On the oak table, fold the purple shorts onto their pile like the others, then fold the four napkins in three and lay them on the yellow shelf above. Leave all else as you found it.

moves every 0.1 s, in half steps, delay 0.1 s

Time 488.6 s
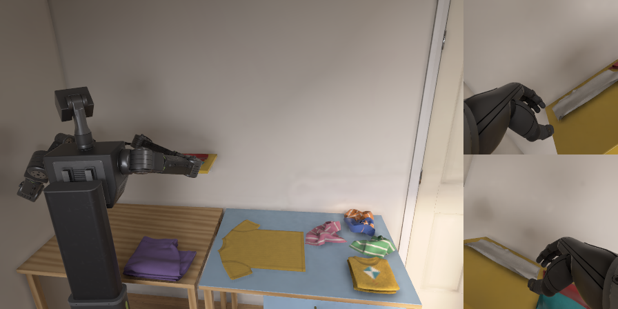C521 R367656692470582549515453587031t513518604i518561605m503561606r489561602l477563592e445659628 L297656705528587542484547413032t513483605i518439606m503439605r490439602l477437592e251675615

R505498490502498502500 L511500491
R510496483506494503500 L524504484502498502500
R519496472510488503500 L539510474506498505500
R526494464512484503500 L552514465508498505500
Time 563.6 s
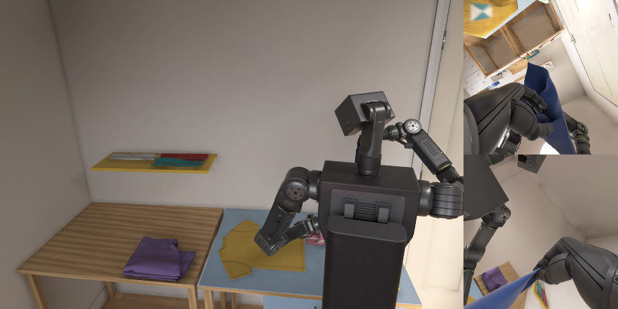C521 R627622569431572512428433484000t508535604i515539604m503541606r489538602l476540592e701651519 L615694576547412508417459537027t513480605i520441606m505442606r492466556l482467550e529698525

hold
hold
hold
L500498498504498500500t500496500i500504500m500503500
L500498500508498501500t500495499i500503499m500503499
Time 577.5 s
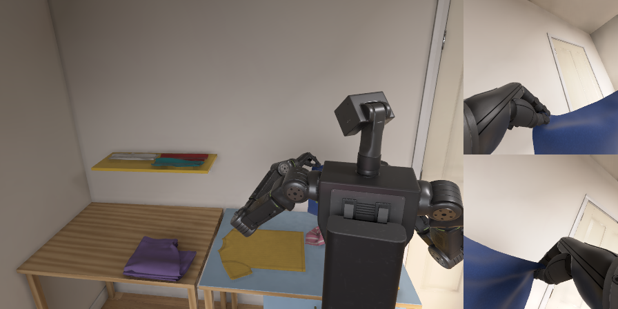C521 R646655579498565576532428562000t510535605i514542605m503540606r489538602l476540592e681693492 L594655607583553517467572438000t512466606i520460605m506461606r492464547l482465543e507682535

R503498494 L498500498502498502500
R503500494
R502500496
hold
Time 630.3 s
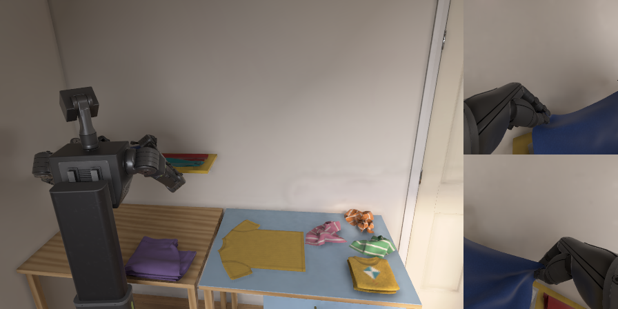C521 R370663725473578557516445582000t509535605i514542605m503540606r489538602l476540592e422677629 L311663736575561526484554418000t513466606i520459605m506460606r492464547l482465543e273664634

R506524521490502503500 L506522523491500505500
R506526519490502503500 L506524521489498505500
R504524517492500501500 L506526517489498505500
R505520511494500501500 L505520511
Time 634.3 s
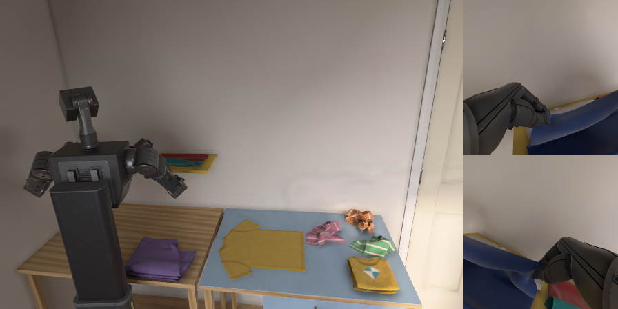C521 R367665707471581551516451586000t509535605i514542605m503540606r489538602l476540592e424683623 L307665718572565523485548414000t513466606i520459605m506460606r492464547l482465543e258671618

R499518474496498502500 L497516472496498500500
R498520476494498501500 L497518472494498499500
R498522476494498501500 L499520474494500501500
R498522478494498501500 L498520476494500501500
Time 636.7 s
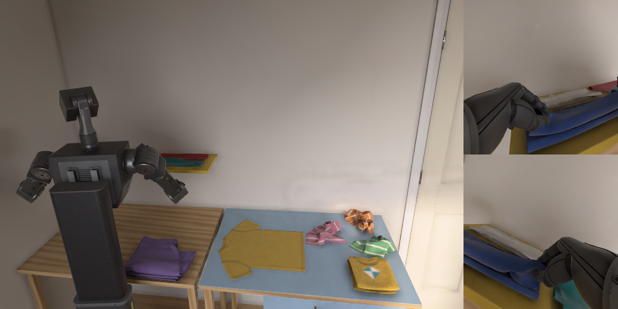C521 R365673700469584545515458589006t512531604i517548606m503550605r488550603l475551593e425687617 L306673710571567520485542411005t513469604i520452607m506451605r492465550l482466546e253673610

R501504494t500492500i500507499r501507499 L501502492t499509500i500492499m500493500r500501504
R501506490l501502499 L501504490t500503500r500500502
R501506490 L501506490r500500501l500500501
R501506488m500499500 L501508488
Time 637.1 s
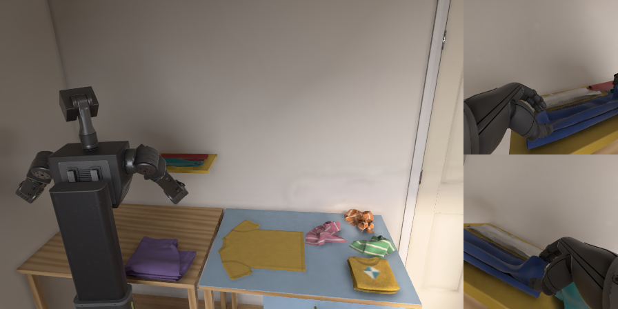C521 R365674699469584545515458589027t512520604i517559605m503559605r489559602l477561592e425687617 L306674709571567520485543411028t512481604i520441605m505441605r492466555l482467550e253674609

R499508488 L501508488
R499508486 L501506486
R500508484 L500506484
R500506484 L500506484
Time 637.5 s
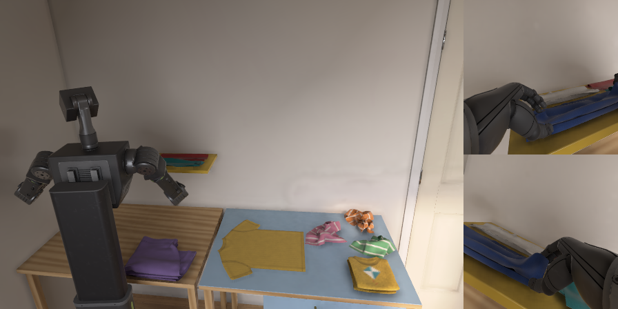C521 R365676697469584545515458589027t512519604i517559605m503559605r489559602l477561592e426688615 L305676707571567520485542411028t513481604i520441605m506441605r492466555l482467550e252674608

R499504486 L499504486
R501502490 L501502490
hold
hold
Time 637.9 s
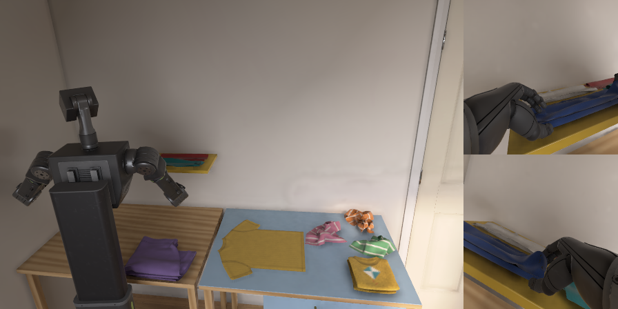C521 R365677695469584545515458589027t512519604i517559605m503558605r489559602l477561592e426689614 L305677705571567520485543411028t513481604i520441605m506441605r492466555l482467550e251675606

hold
R504494500500494500500t500505500i500496500m500495500r500495500l500495500
R504490504500490500500
R505486507498486500500i500496500m500495500r500495500l500495500
R505486507498486500500t500504500i500496500m500495500r500495500l500495500
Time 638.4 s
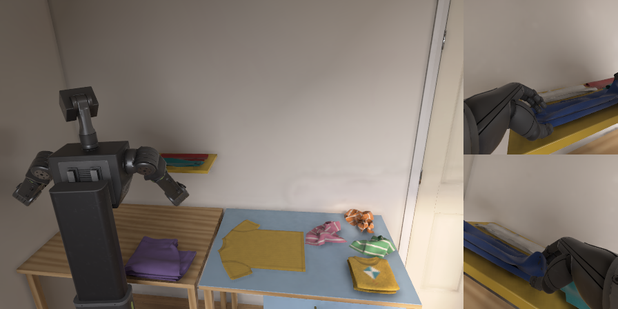C521 R365676696468584544512458590019t512523604i517555605m503554605r489555602l477557592e427689614 L305677705571567520485542411028t513481604i520441605m506441605r492466555l482467550e251675606

R503486506498486500500i500496500m500495500r500495500l500495500
R503488506498486500500t500504500i500496500m500495500r500495500l500495500
R504490504t500504500i500496500m500495500r500495500l500495500
Rt500504500i500496500m500494500r500495500l500495500
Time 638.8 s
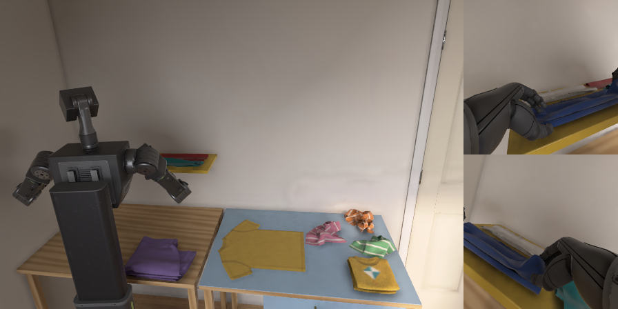C521 R365674697465585540505459591011t513527604i517551605m503549605r489550602l477551592e429686616 L305677705571567520485542411028t513481604i520441605m506441605r492466555l482467550e251675606

Rt500504500i500496500m500494500r500495500l500495500
Rt500504500i500496500m500494499r500495500l500495500
Rt500504500i500495500m500494499r500495500l500495500
Rt500504500i500495500m500496500r500494500l501495500
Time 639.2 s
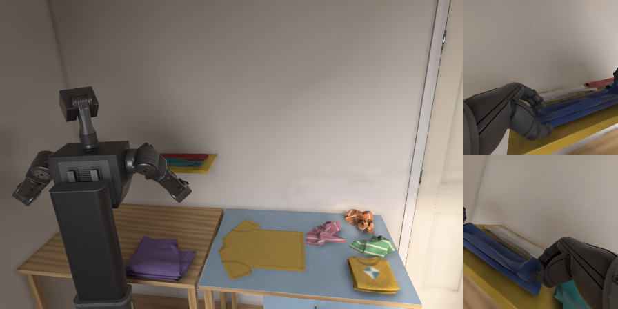C521 R365673698464585539503460591000t513532604i517546605m503541605r489543602l476544592e430686617 L305677705571567520485542411028t513481604i520441605m506441605r492466555l482467550e251675606

Rt500505500i500495500
Rt500507499i500494498
Rt500508499l500499500
Rt500508498m501497499
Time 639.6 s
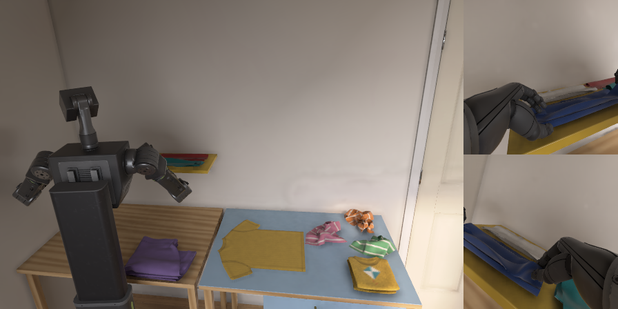C521 R365673698464585539503460591000t513531606i518542605m503540606r489538602l477540592e430686617 L305677705571567520485542411028t513481604i520441605m506441605r492466555l482467550e251675606

Rt501514495i499494498m501496498
Rt502520492i499491496m501494496
Rt502521492i499490496
hold
Ri497490496
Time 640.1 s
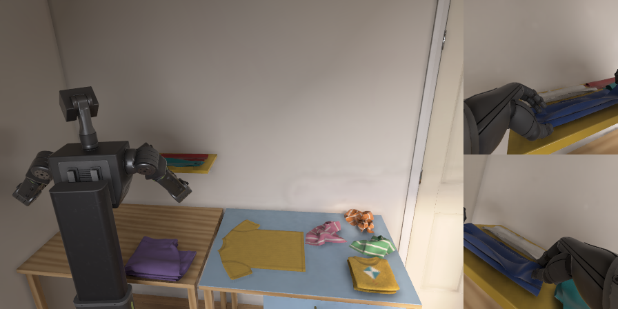C521 R365673698464585539503460591000t513533605i520541605m503539606r489538602l477540592e430686617 L305677705571567520485542411028t513481604i520441605m506441605r492466555l482467550e251675606

hold
hold
hold
L502490498502494504500
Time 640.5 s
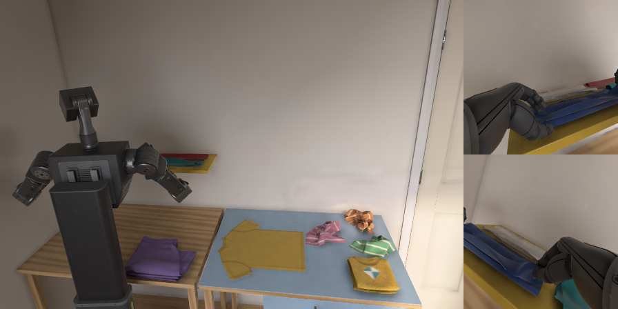C521 R365673698464585539503460591000t512534605i517542605m503539605r489538602l477540592e430686617 L305677705571567520485542411028t513481604i520441605m506441605r492466555l482467550e251675606

L504480496503490508500
L504472496507482513500
L506470497508476517500
L506478497510472519500
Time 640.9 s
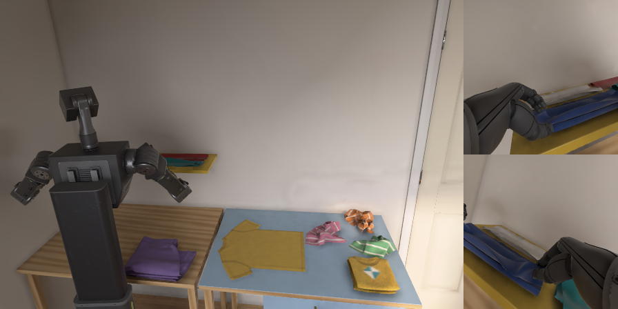C521 R365673698464585539503460591000t512534605i517542605m503539605r489538602l477540592e430686617 L305675705567570525488543411028t513481604i520441605m506441605r492466555l482467550e250673605

L506486497510472521500
L508492497510472521500
L508496497510472521500
L508498497510472521500
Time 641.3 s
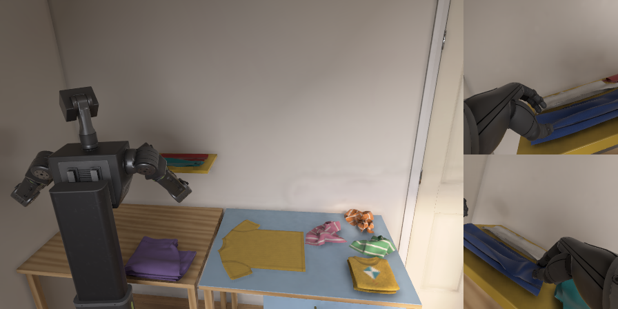C521 R365673697464585539503460591000t512534605i517542605m503539605r489538602l477540592e430686617 L306672706551576541499548412028t513481604i520441605m506441605r492466555l482467550e250675604

L508498499510470521500
L508498499510470521500
L508498497510470521500
L508498497510472523500
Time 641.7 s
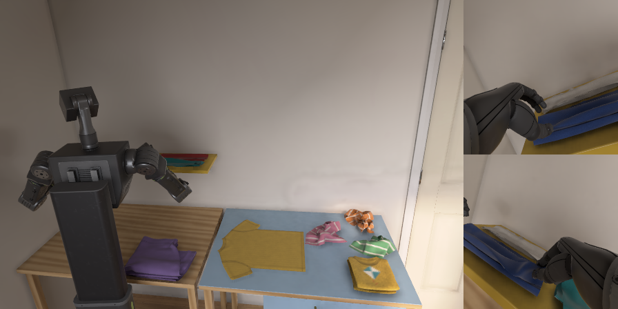C521 R365673698464585539503460591000t512534605i517542605m503539605r489538602l477540592e430686617 L306672706533578553508553416028t513481604i520441605m506441605r492466555l482467550e257681604

L508498497510472523500
L508498497512470523500
L508500497512470521500
L510500497510470521500
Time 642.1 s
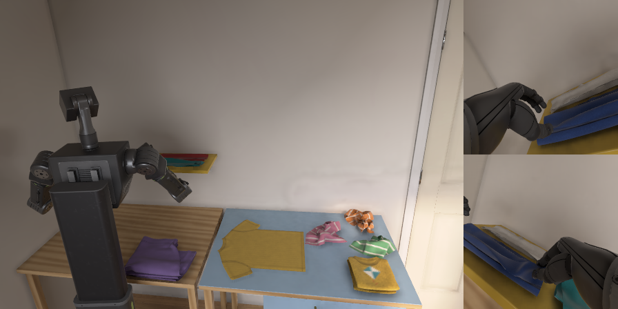C521 R365673698464585539503460591000t512534605i517542605m503539605r489538602l477540592e430686617 L306672706515578561514559420028t513481604i520441605m506441605r492466555l482467550e266687605

L510500497510472521500e545518512
L510500497510472521500
L508500497510472521500
L508500497508476519500
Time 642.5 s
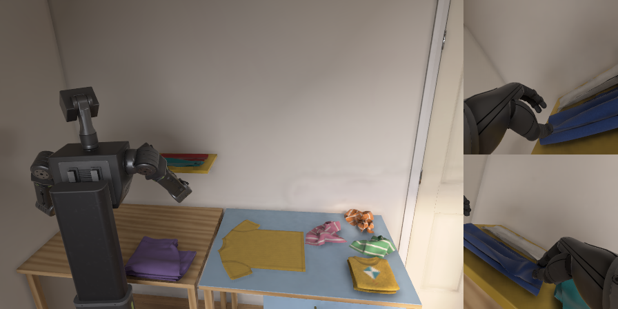C521 R365673697464585539503460591000t512534605i517542605m503539605r489538602l477540592e430686617 L307672706494575566520566427028t513481604i520441605m506441605r492466555l482467550e274691607

L508500497507482515500
L504498496503488508500
hold
hold
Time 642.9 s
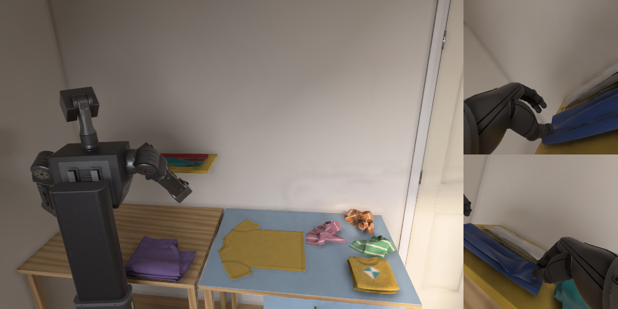C521 R365673698464585539503460591000t512534605i517542605m503539605r489538602l477540592e430686617 L308672706478571567522571433028t513481604i520441605m506441605r492466555l482467550e280692608

hold
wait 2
L496498500498506498500
L490494501497512494500
L481492504493518489500
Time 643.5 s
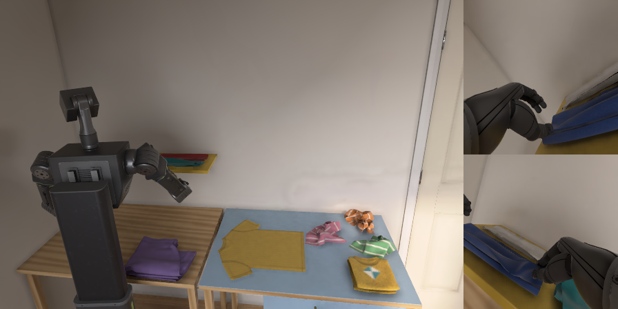C521 R365673698464585539503460591000t512534605i517542605m503539605r489538602l477540592e430686617 L308672707480571567522570432028t513481604i520441605m506441605r492466555l482467550e280692608

L475488506489524487500
L473488507489528485500
L473486507487528485500
L473488507487528485500
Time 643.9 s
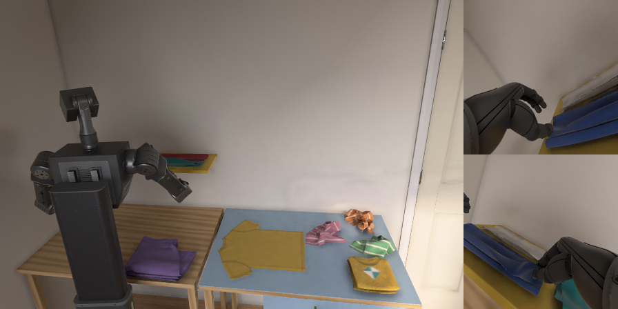C521 R365673697464585539503460591000t512534605i517542605m503539605r489538602l477540592e430686617 L304671708493576565517565426028t513481604i520441605m506441605r492466555l482467550e272689608

L473486507487528485500
L473486509490530483500
L473486507490528483500
L477488506489524485500
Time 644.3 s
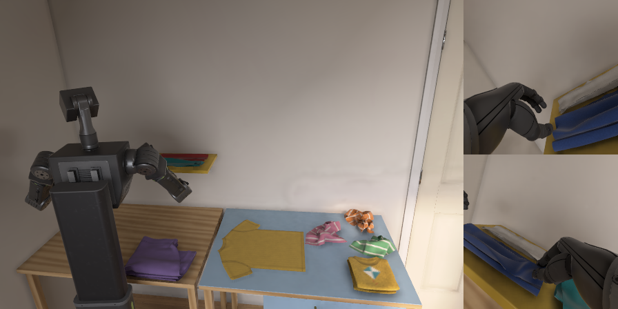C521 R365673698464585539503460591000t512534605i517542605m503539605r489538602l477540592e430686617 L300669710513580558508557418028t513481604i520441605m506441605r492466555l482467550e262683608

L483490504493518489500e462464502
L490492503497512494500e476476504
L496496500e488488501
hold
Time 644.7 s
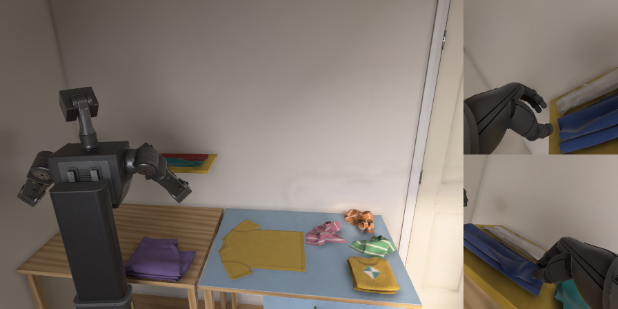C521 R365673698464585539503460591000t512534605i517542605m503539605r489538602l477540592e430686617 L297667711524582553503553416028t513481604i520441605m506441605r492466555l482467550e255677608

hold
hold
R502496498502500500500
R502490500506502499500
R502482502508502497500
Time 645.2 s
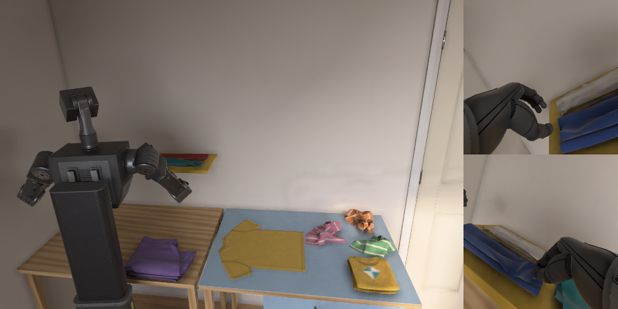C521 R365673698464585539503459591000t512534605i517542605m503539605r489538602l477540592e430686617 L297667711524582552503553416028t513481604i520441605m506441605r492466555l482467550e255677608

R500478502511504495500
R500474504513506495500
R500474504515506495500
R500474504515506495500
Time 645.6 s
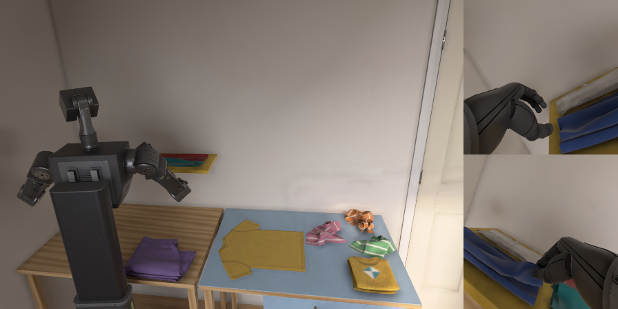C521 R365670699467583545504454589000t512534605i517542605m503539605r489538602l477540592e429685618 L297667711524582552503553416028t513481604i520441605m506441605r492466555l482467550e255677608

R500474504513506495500e497492510
R500474504513506495500
R502474504513506495500
R502476504515506493500
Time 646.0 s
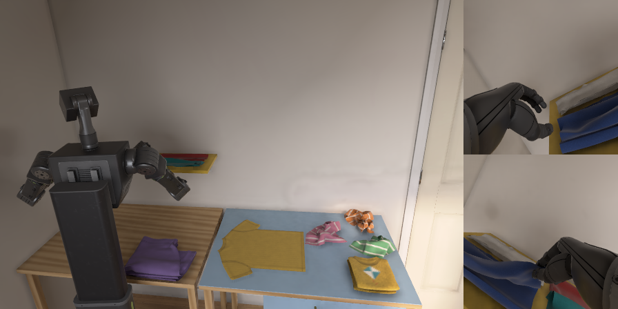C521 R365665700472580553506446584000t512534605i517542605m503539605r489538602l477540592e428684620 L297667711524582552503553416028t513481604i520441605m506441605r492466555l482467550e255677608

R500476504515504493500
R500478504513504495500
R500482502508504497500
hold
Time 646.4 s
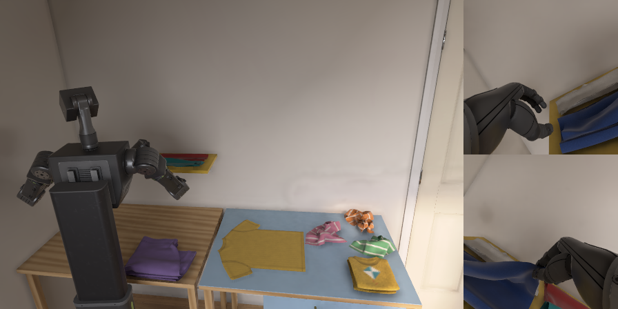C521 R365661702476576560506439579000t512534605i517542605m503539605r489538602l477540592e427684621 L297667711524582552503553416028t513481604i520441605m506441605r492466555l482467550e255677608

hold
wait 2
R500494498502500498500 L504498496
R498490498 L508498497498502502500
R494482495505502494500 L512496497
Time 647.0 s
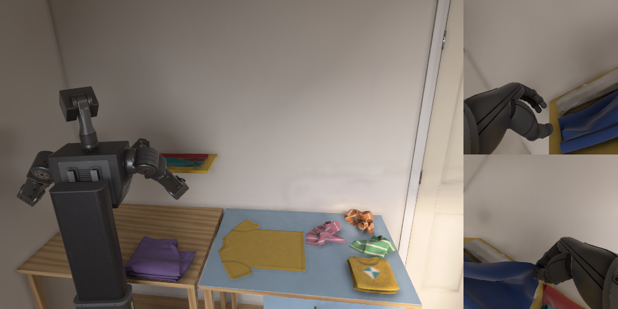C521 R365660702477576561507438578000t512534605i517542605m503539605r489538602l477540592e426684621 L297667711524582552503553416028t513481604i520441605m506441605r492466555l482467550e255677608

R492478495505504494500 L516496500498504502500
R489476493505504492500 L518496500498504502500
R488474495505504492500 L520496500498506504500
R488474495505504490500 L520496498
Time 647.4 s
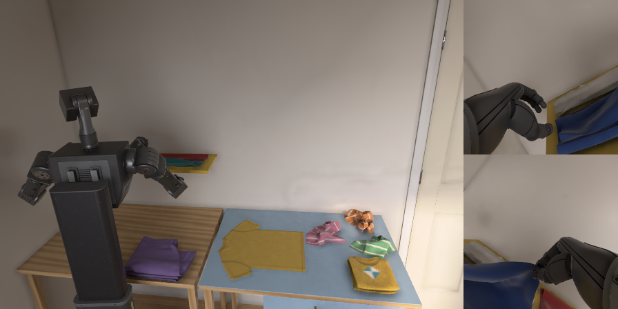C521 R363657702481575564506436577000t512534605i517542605m503539605r489538602l477540592e424682623 L299667711524583551501552415028t513481604i520441605m506441605r492466555l482467550e255676609

R488474495505504490500 L520496498500506502500
R489474493505504492500 L520496498498506502500
R489474493505504492500 L518496500498506504500
R489474493507504493500 L518496500
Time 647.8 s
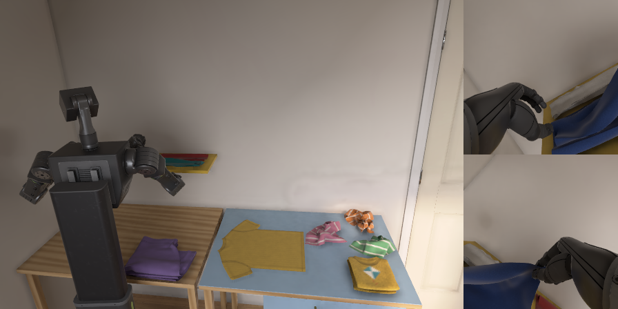C521 R361652701487574566504434575000t512534605i517542605m503539605r489538602l477540592e421680626 L303667711525584549497551414028t513481604i520441605m506441605r492466555l482467550e256676611

R490474495507504493500 L518496500498504502500
R492478495505504492500 L516496498498504502500
R494484495e477500506 L512496497
R496490496502502496500e480504500 L508496497500502502500
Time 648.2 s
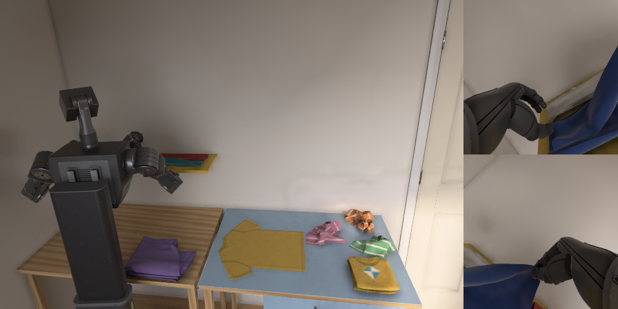C521 R359648701491572569503431572000t512534605i517542605m503539605r489538602l477540592e418679628 L305667711525585547494550414028t513481604i520441605m506441605r492466555l482467550e257675613

hold
R502498498
R504500498500500500500
hold
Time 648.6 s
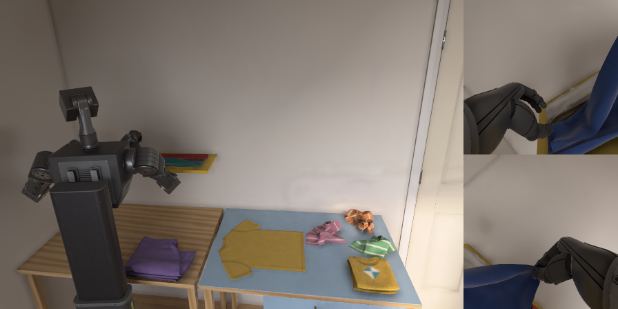C521 R358647701494571570502430572000t512534605i517542605m503539605r489538602l477540592e415679628 L306666711524585547493550413028t513481604i520441605m506441605r492466555l482467550e258675614

hold
R502498496
Lt500503500i500497500m500497500
R500498496500500502500 L502498496498502500500t500508500i500491500m500491500
R500498496502498504500 L504498496496504502500t500514500i500487500m500486500
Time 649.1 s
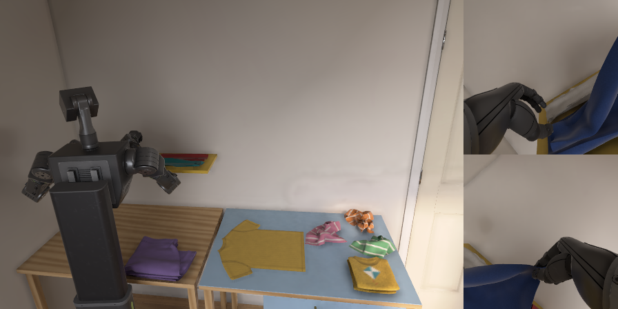C521 R359647701494572570502430572000t512534605i517542605m503539605r489538602l477540592e415679628 L306666711525585547493550413031t513482604i520439605m506439605r492466555l482467550e258675614

R502498498501498508500 L509498495492506503500t500517500i500484500m500484500
R504498498501498510500 L511496495489508505500t500515500i500486500m500486500
R504500498501498512500 L515496493489508505500
R504500496501496512500 L515494493489508505500
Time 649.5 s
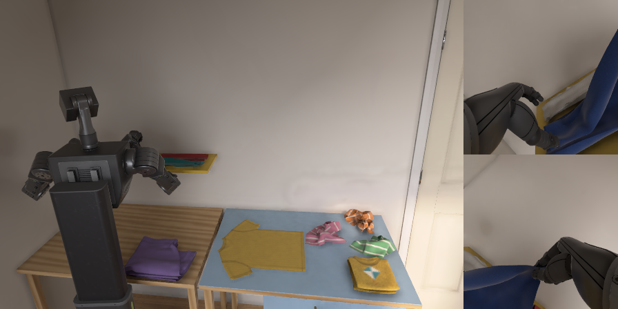C521 R358647701489571570505430572000t512534605i517542605m503539605r489538602l477540592e415680628 L307666711525588541488545411068t512501605i520420605m506420606r492466555l482467550e257673615

R504498496503496512500 L515496491487508505500
R504498496503498512500 L517496492487510507500
R504498496501498512500 L517498492487510507500
R504500496501498512500 L517496492487510505500
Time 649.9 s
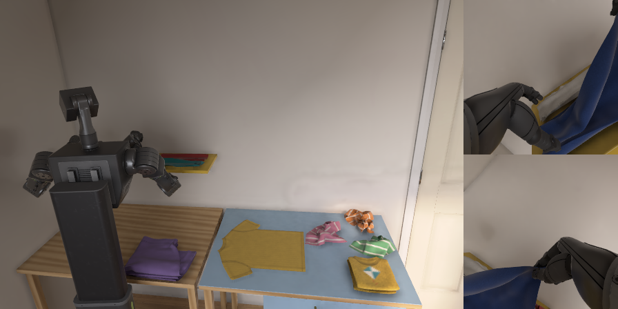C521 R358647701484569570508430571000t512534605i517542605m503539605r489538602l477540592e416681626 L309666710524591534483539409072t512503604i520419605m506418606r492466555l482467550e258671618

R502498496501498510500 L519496492487510505500
R502498498501498508500 L519496492487510505500
L519496492487510505500e506480523
L521496490487508505500e502476520
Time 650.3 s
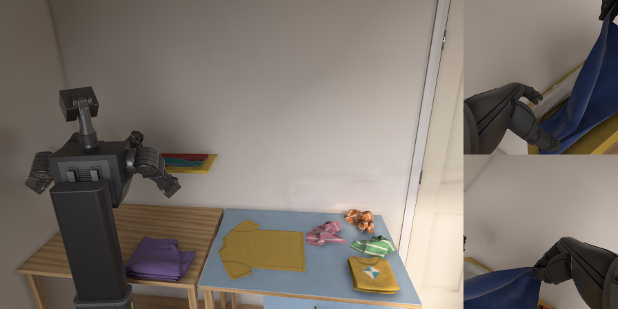C521 R358647701478568570512431571000t512534605i517542605m503539605r489538602l477540592e416683625 L312666709523594525476530408072t512503604i520419605m506418606r492466555l482467550e259668621

R502500496 L521496490487508507500e500472522
L521496490487508507500e502474520
L521498490487510505500e502474520
L521500490489508505500e502474518
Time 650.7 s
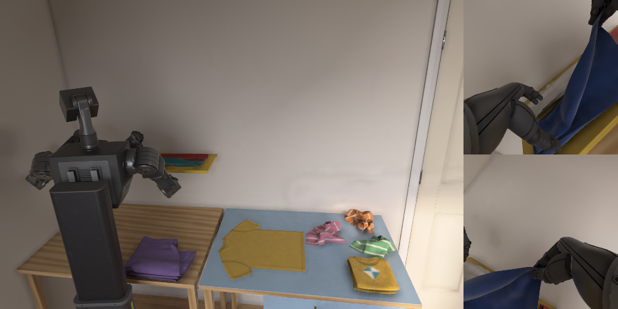C521 R358647701478568570512431571000t512534605i517542605m503539605r489538602l477540592e416683625 L315666707520596517471523407072t512503604i520419605m506418606r492466555l482467550e259664625

R502498498500500502500 L525506490494506503500e501478514
L527516491e497482508
L529528491e498490504
L527536491
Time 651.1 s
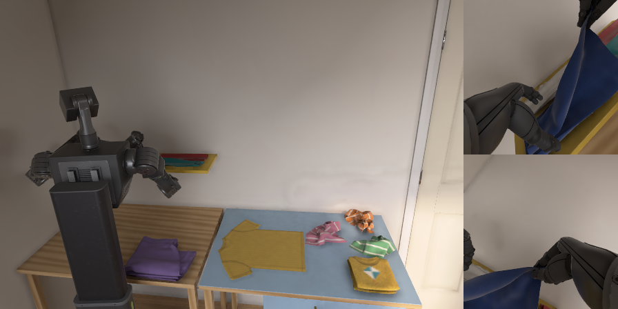C521 R359647701477568570512431571000t512534605i517542605m503539605r489538602l477540592e416683625 L320668706519598512467518407072t512503604i520419605m506418606r492466555l482467550e258660627

L521540490
L513540491
L507532491
L503526490
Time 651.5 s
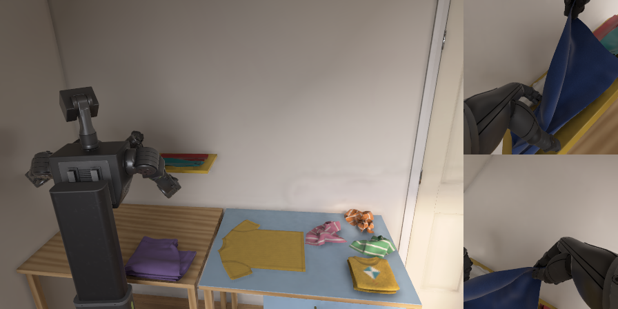C521 R359647701477568570512431571000t512534605i517542605m503539605r489538602l477540592e416683625 L323675705519597512467518407072t512503604i520419605m506418606r492466555l482467550e258661626

L503514492
hold
hold
hold
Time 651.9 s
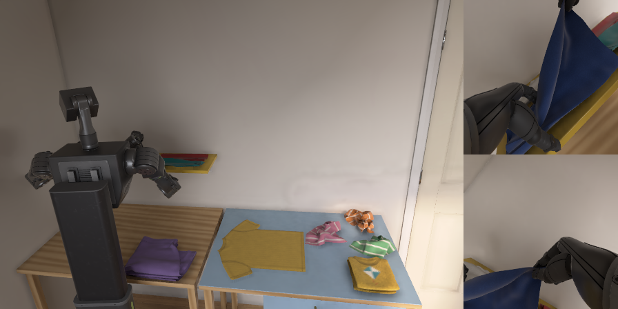C521 R358647701477568570512431571000t512534605i517542605m503539605r489538602l477540592e416683625 L323678704519597512467518407072t512503604i520419605m506418606r492466555l482467550e258663625

hold
L500500496
L501502492498500500500
L499506488
L497508486
L495506485
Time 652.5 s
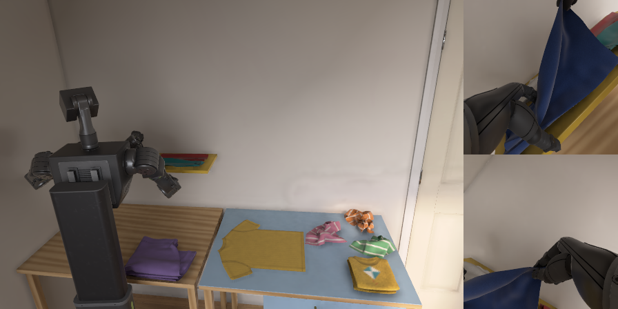C521 R358647701477568570512431571000t512534605i517542605m503539605r489538602l477540592e416683625 L323679703519598511466517407072t512503604i520419605m506418606r492466555l482467550e258663624

L493506485
L491504485
L491504485
L489502487
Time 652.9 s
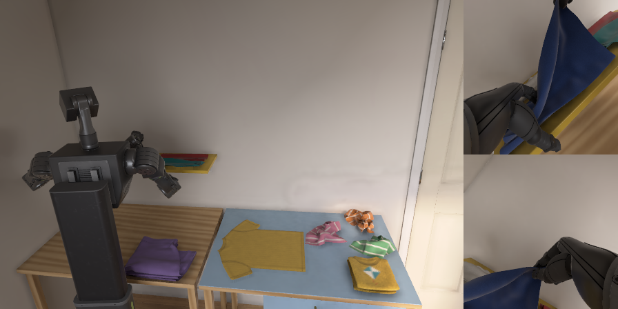C521 R358647701477568570512431571000t512534605i517542605m503539605r489538602l477540592e416683625 L322680701519598511467517407072t512503604i520419605m506418606r492466555l482467550e256664622

L487502489
L487502491
L487502493
L486502495
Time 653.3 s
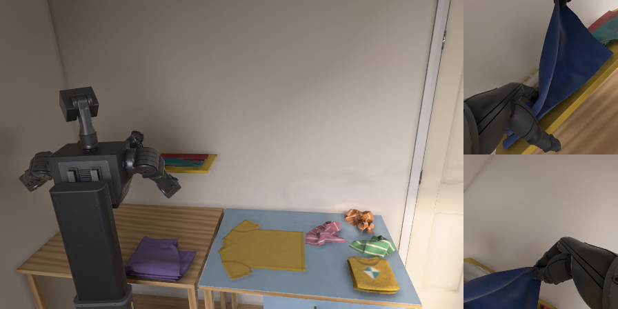C521 R358647701477568570512431571000t512534605i517542605m503539605r489538602l477540592e416683625 L320680699519598511467517407072t512503604i520419605m506418606r492466555l482467550e254664620

L484500494
L484500496
L484498496
L484500498
